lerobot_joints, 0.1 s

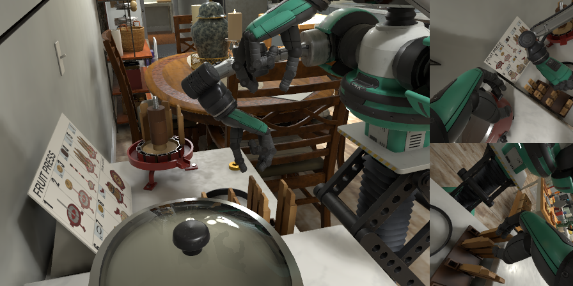R joints 87 4 -80 64 118 -102 -121, 414 88 199, 2 26 -97, -100 0 -2, 24, tips 15 28 125, 24 66 126, 7 67 126, -10 40 66, -22 39 60. L joints 104 68 -61 111 95 -90 21, 436 233 429, 0 0 -100, -91 42 0, 33, tips 15 -23 124, 23 -71 126, 6 -71 125, -10 -40 66, -22 -39 59. Torso joints 314. Base. Camera 649 781 591, -20 -89 -42, -97 23 -3
{"right_j1.pos": 86.6, "right_j2.pos": 3.8, "right_j3.pos": -79.6, "right_j4.pos": 63.6, "right_j5.pos": 117.7, "right_j6.pos": -102.0, "right_j7.pos": -120.5, "right_grip.pos": 25, "right_thumb_x.pos": 15.2, "right_thumb_y.pos": 27.5, "right_thumb_z.pos": 124.6, "right_index_x.pos": 23.8, "right_index_y.pos": 66.2, "right_index_z.pos": 125.7, "right_middle_x.pos": 6.7, "right_middle_y.pos": 66.6, "right_middle_z.pos": 125.5, "right_ring_x.pos": -9.8, "right_ring_y.pos": 40.4, "right_ring_z.pos": 65.8, "right_little_x.pos": -21.7, "right_little_y.pos": 38.7, "right_little_z.pos": 59.7, "left_j1.pos": 103.6, "left_j2.pos": 67.6, "left_j3.pos": -61.0, "left_j4.pos": 111.1, "left_j5.pos": 95.2, "left_j6.pos": -89.7, "left_j7.pos": 21.2, "left_grip.pos": 35, "left_thumb_x.pos": 15.1, "left_thumb_y.pos": -22.5, "left_thumb_z.pos": 124.3, "left_index_x.pos": 23.4, "left_index_y.pos": -70.9, "left_index_z.pos": 125.6, "left_middle_x.pos": 6.2, "left_middle_y.pos": -70.8, "left_middle_z.pos": 125.4, "left_ring_x.pos": -9.8, "left_ring_y.pos": -40.1, "left_ring_z.pos": 65.7, "left_little_x.pos": -21.7, "left_little_y.pos": -39.2, "left_little_z.pos": 59.2, "t1.pos": 313.9, "forward.pos": 0.0, "left.pos": 0.0, "turn_left.pos": 0.0}

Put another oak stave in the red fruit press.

{"right_j1.pos": 85.9, "right_j2.pos": 4.1, "right_j3.pos": -79.8, "right_j4.pos": 64.2, "right_j5.pos": 117.3, "right_j6.pos": -101.5, "right_j7.pos": -120.6, "right_grip.pos": 25, "right_thumb_x.pos": 15.2, "right_thumb_y.pos": 27.7, "right_thumb_z.pos": 124.6, "right_index_x.pos": 23.8, "right_index_y.pos": 66.2, "right_index_z.pos": 125.7, "right_middle_x.pos": 6.7, "right_middle_y.pos": 66.6, "right_middle_z.pos": 125.5, "right_ring_x.pos": -9.9, "right_ring_y.pos": 40.2, "right_ring_z.pos": 65.4, "right_little_x.pos": -21.1, "right_little_y.pos": 39.5, "right_little_z.pos": 58.8, "left_j1.pos": 103.6, "left_j2.pos": 67.5, "left_j3.pos": -61.0, "left_j4.pos": 111.1, "left_j5.pos": 95.2, "left_j6.pos": -89.7, "left_j7.pos": 21.2, "left_grip.pos": 35, "left_thumb_x.pos": 15.2, "left_thumb_y.pos": -22.5, "left_thumb_z.pos": 124.3, "left_index_x.pos": 23.4, "left_index_y.pos": -70.9, "left_index_z.pos": 125.5, "left_middle_x.pos": 6.2, "left_middle_y.pos": -70.8, "left_middle_z.pos": 125.4, "left_ring_x.pos": -9.9, "left_ring_y.pos": -40.0, "left_ring_z.pos": 65.3, "left_little_x.pos": -21.5, "left_little_y.pos": -39.1, "left_little_z.pos": 59.3, "t1.pos": 313.9, "forward.pos": 0.0, "left.pos": 0.0, "turn_left.pos": 0.0}
